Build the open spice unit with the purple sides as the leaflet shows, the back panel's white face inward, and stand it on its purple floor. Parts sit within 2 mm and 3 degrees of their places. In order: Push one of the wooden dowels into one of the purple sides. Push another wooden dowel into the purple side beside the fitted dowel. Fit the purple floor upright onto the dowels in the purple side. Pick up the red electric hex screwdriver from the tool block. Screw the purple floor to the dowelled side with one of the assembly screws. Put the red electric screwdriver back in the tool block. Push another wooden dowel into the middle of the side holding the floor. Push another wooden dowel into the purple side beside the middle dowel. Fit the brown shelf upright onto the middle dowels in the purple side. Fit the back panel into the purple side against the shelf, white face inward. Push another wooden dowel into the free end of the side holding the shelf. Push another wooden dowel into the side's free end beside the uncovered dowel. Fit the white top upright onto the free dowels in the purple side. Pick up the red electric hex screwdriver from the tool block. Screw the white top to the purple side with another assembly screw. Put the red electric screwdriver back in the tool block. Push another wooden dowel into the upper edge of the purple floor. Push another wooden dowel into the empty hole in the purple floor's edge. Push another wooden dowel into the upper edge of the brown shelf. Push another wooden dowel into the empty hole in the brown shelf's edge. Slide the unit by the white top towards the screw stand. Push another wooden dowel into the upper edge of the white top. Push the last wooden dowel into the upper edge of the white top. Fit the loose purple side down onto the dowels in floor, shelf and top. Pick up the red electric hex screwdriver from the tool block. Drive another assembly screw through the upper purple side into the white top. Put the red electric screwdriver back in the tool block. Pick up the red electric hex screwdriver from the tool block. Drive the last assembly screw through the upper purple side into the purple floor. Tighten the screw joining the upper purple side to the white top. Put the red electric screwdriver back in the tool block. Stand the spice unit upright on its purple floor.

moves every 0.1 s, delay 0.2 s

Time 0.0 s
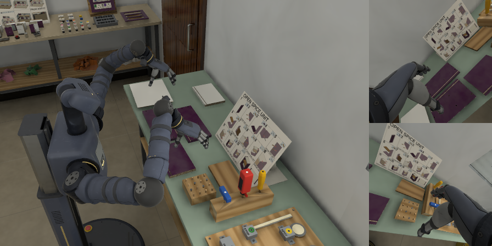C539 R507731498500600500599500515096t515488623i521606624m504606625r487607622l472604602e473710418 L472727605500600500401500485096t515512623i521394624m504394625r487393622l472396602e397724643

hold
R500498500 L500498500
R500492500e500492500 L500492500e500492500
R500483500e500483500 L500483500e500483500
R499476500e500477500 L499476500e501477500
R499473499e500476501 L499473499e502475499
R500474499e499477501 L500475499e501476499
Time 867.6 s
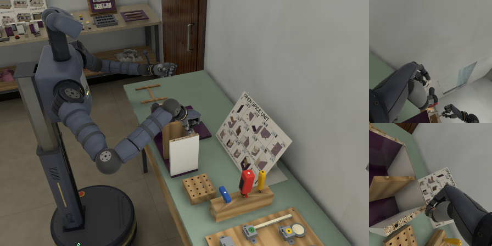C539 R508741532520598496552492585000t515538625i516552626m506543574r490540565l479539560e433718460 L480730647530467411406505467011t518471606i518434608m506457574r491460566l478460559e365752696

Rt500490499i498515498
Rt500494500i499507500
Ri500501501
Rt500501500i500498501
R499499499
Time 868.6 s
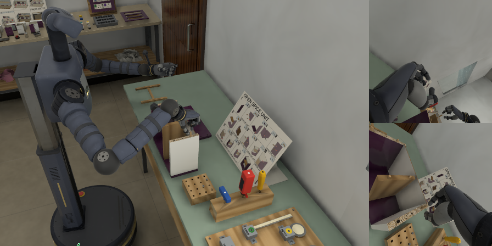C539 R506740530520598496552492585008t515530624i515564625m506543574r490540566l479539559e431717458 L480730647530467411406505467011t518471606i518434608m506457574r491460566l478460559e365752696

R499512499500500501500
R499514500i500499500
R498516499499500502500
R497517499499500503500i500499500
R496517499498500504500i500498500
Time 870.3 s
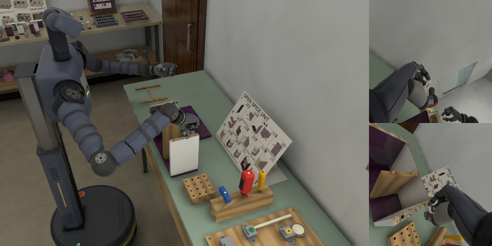C539 R506742528520598496552492585006t515530624i516560625m506543575r490540566l479539559e429718457 L480730647530467411406504467011t518471606i518434608m506457574r491460566l478460559e365752696

R525522468i499504500
R527530466498500501500
R525532467498500501500
R523534470498500500500
R521536473498500500500
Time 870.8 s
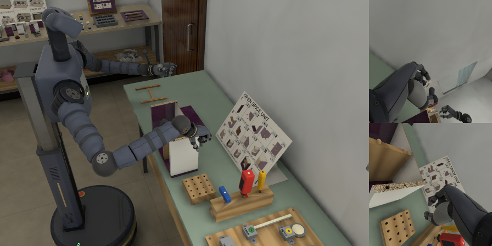C539 R518751512519598494552495585007t515531624i515563625m506543575r490540566l479539559e430719458 L480730647530467410406505467011t518471606i518434608m506457574r491460566l478460559e365752696

R518540476498500500500
R517543478498500500500
R515545480498500500500
R513544483e509513513
R509540488499500500500e507511512
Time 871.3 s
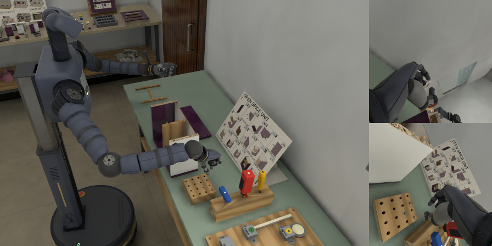C539 R529772499518598491551498586007t515531624i515563625m506543575r490540566l479539559e433726463 L480730647530467410406505467011t518471606i518434608m506457574r491460566l478460559e365752696

R505531494
R501518498
hold
hold
hold
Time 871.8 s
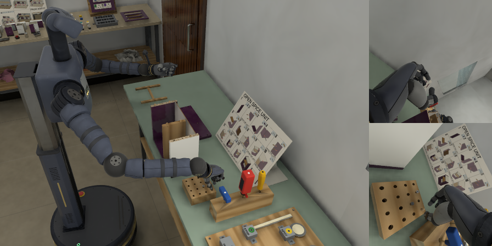C539 R532789494518598490551499586007t515531624i515563625m506543575r490540566l479539559e436732469 L480730647530467410406504467011t518471606i518434608m506457574r491460566l478460559e365752696

R500500500
hold
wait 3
R500506500
R501512501499500500500
R501514501
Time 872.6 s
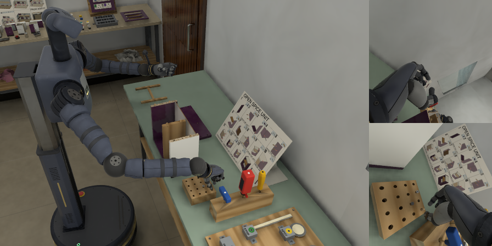C539 R532788494518598490551499586007t515531624i515563625m506543575r490540566l479539559e436732468 L480730647530467410406505467011t518471606i518434608m506457574r491460566l478460559e365752696

R500511500
R500506499
hold
R500500500
Rt500504500i500496500
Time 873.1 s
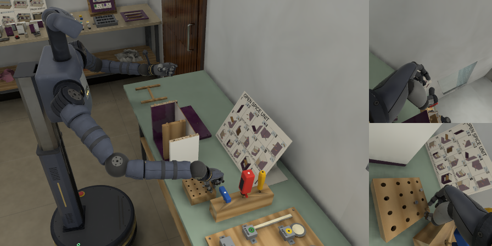C539 R533794494518598489551500586007t515531624i515563625m506543575r490540566l479539559e437734470 L480730647530467410406505467011t518471606i518434608m506457574r491460566l478460559e365752696

Ri500495500
Rt500504500
Rt500504500i501494500
Rt500504500i501495500
Rt500504500i501494500
Rt500501500i500497499
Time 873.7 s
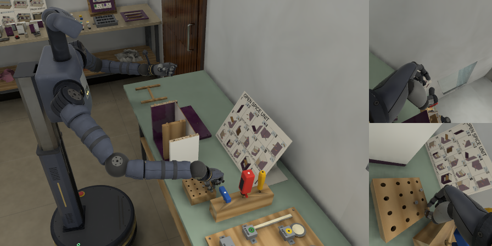C539 R533794494518598489551500586001t515535624i516558626m506543575r490540566l479539559e437734470 L480730647530467411406505467011t518471606i518434608m506457574r491460566l478460559e365752696

Rm500500499
R500499500m500500498r500500499l500500499
R500494500
R500486500
R500476500
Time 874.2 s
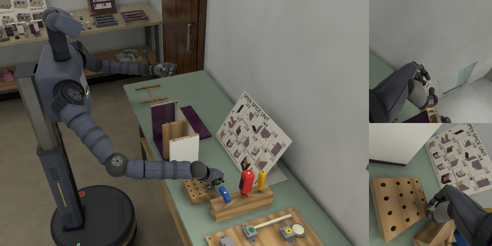C539 R533794494518598489551500586000t515535625i516555626m506543574r490540565l479539559e437734470 L480730647530467410406505467011t518471606i518434608m506457574r491460566l478460559e365752696

R497469501
R487465505
R476462510
R468463513
R465464514e478478475
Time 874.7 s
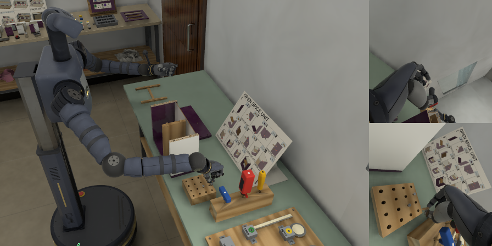C539 R531781495518598489551500586000t515535625i516556626m506543573r490540565l479539559e434729465 L480730647530467411406504467011t518471606i518434608m506457574r491460566l478460559e365752696

R464465514
R464465514
R464465515
R464465515
R464464514501500501500
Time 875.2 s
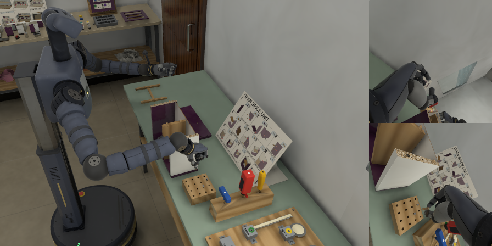C539 R512761502519598488552500586000t515535625i516556626m506543573r490540565l479539559e422718452 L480730647530467410406505467011t518471606i518434608m506457574r491460566l478460559e365752696

R465465514
R466465516
R468467519
R482477530
R498491539
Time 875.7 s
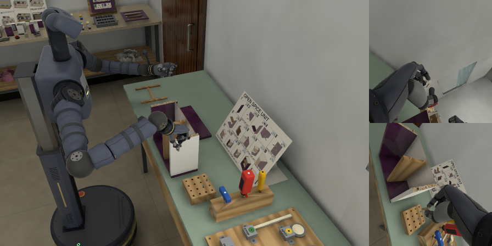C539 R493742510518598489552500586000t515535625i516556626m506543573r490540565l479539559e412707446 L479730647530467410406505467011t518471606i518434608m506457574r491460566l478460559e365752696

R506508533
R506518519
R503514508
hold
hold
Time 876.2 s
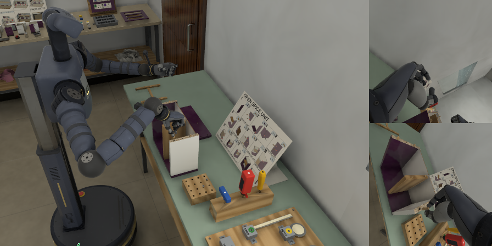C539 R490740525517598489552500586000t515535625i516556626m506543573r490540565l479539559e421713450 L480731647530467411406504467011t518471606i518434608m506457574r491460566l478460559e365752696

hold
hold
hold
R499500499
R499500499
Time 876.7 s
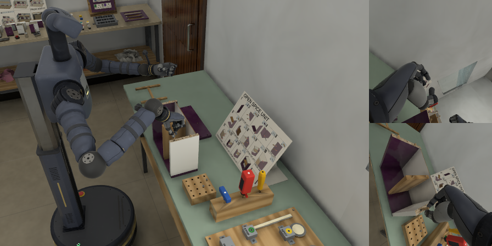C539 R490741526518598489552500586000t515535625i516556626m506543573r490540565l479539559e421713451 L480730647530467411406504467011t518471606i518434608m506457574r491460566l478460559e365752696

hold
hold
hold
hold
R500503500500500501500t501502499
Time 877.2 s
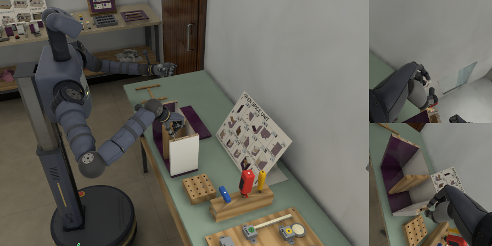C539 R490741525518598489552500586000t515535625i516556626m506543573r490540565l479539559e421713450 L480730647530467410406505467011t518471606i518434608m506457574r491460566l478460559e365752696

R501507499m500500499r500500499l500500499
R501508499501500501500
R501507500
R500504500
R499501500
